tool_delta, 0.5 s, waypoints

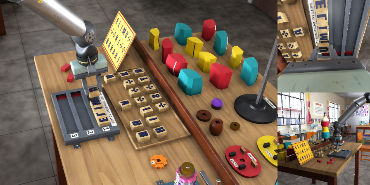R -115 797 1016, 10 99 3, -93 11 -34, 35. Base. Camera 1643, 3 62 78, 100 -5 0

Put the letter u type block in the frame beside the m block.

R504504524500500500491 B500500500
